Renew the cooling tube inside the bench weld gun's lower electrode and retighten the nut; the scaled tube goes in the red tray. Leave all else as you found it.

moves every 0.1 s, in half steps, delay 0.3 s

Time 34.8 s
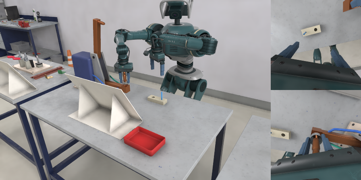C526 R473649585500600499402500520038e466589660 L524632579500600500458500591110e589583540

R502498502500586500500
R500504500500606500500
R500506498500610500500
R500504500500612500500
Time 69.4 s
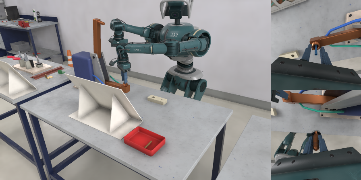C526 R465623634500600500406500535019e455578709 L472647585499600500459500591030e544589562

L530454516
L553470530e534474476
L574484540
L587492545
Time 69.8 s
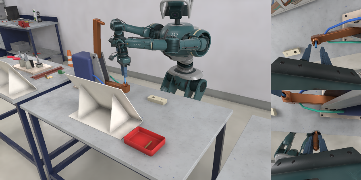C526 R465623634500600500406500535019e455578709 L474636586500600500458500591030e546584561

L592496548
R502496491 L592498550
R511494473 L592498550502500498500e539486480
R519492447 L590498548e534482485
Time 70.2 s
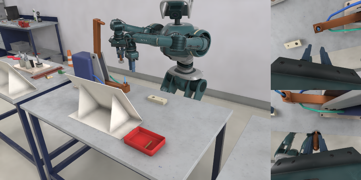C526 R465623634500600500406500535019e455578709 L490632594499600499459500591030e556581554

R523492417 L590498546
R522494399 L583498544
R518496392 L564498533
R515496388 L544500523
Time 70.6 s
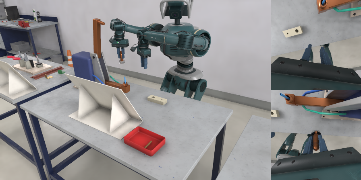C526 R468621626500600500406500535019e455576697 L510632605499600500459500591030e563578550

R513498387 L521500512
R512500393
R510508410
R507518435
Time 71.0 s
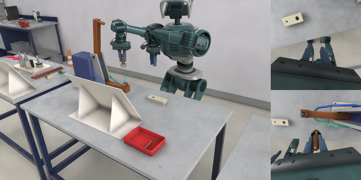C526 R471621603501600501406500535019e462576674 L522631611499600500459500591030e566577549

R503528465
R501528485
R499516496
hold
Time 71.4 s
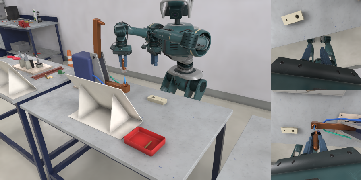C526 R473624586500600500406500535019e469578660 L522631611500600500459500591030e566577549

R500498500
hold
R500500500
R500504500
R500508500
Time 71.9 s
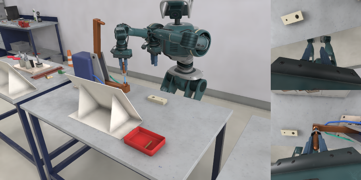C526 R473627585500600500406500535019e469580660 L522631611500600500459500591030e566577549

R500508500
R500508500
R500510500
R500510502
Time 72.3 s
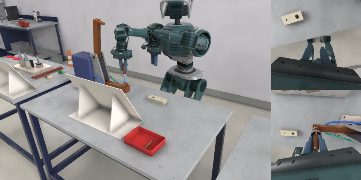C526 R473629585500600500406500535019e469580660 L522631611500600500459500591030e566577549

R500508502
R500508500
R500508500e502496500
R500508500
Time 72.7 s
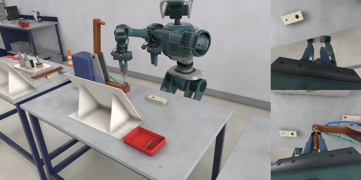C526 R473631585500600500406500535019e468581660 L522631611500600500459500591030e566577549

R502506500
R500508500
R500508500
R500508500
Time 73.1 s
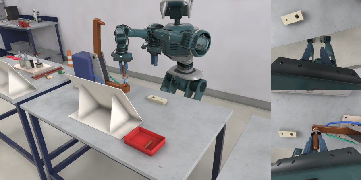C526 R473633585500600500406500535019e468581660 L522631611500600500459500591030e566577549

R500508500
R500508500
R500508500
R500508500500500502500
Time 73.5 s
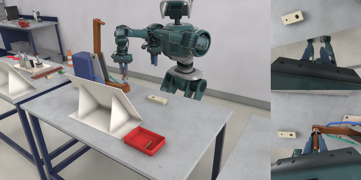C526 R473635585500600500406500535019e468583660 L522631611500600500459500591030e566577549

R502510500501500504500
R502510500503498505500
R502508500503500505500
R500508502501500506500
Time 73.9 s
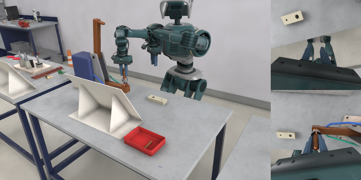C526 R473637585499600500406499535019e468583660 L522631611500600500459500591030e566577549

R500508502501500504500
R500506502
R502504498
R501504496
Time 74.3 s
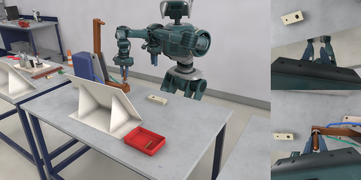C526 R473640585495600502406495535019e469584659 L522631611500600500459500591030e566577549

R504504499
hold
R504498499
R503498497500500498500
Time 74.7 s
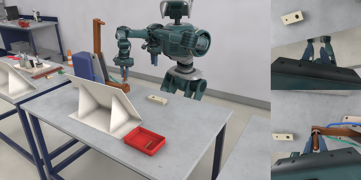C526 R473641584495600502406494535019e469584658 L522631611500600500459500591030e566577549

R504498499
R502498502499500496500
R500500502498500492500
R500502502498500492500
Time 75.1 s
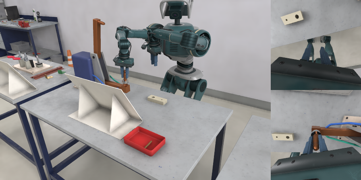C526 R473641584495600502406494535019e469584658 L522631611500600500459500591030e566577549

R498506500499500494500
R500508500499500496500
R500508500
R500508500
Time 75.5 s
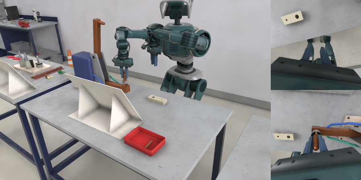C526 R473641585499600501406499535019e468585659 L522631611500600500459500591030e566577549

R500508500
R500506500
hold
hold
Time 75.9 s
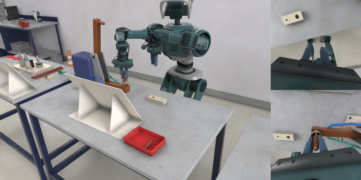C526 R473643585500600501406500535019e467586660 L522631611500600500459500591030e566577549

R500498500
hold
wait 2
R500500500500500500529
hold
